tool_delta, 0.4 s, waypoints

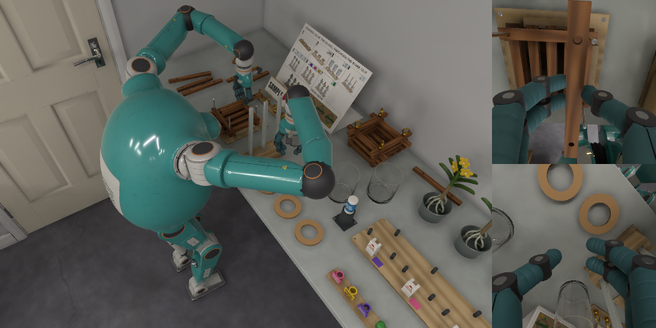R 159 973 851, 0 100 -1, -97 0 22, 25, tips 0 -22 146, 12 21 147, -12 20 146. L -1 1028 1168, 0 100 0, 53 0 -85, 12, tips 0 15 145, 12 -14 146, -12 -14 146. Base. Camera 1178, 1 78 63, 100 -1 0

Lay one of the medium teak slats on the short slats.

R500500500500500500499t500501500i500500500m500500500 L497517509502501500488t500474486i500519491m500520491 B500500500
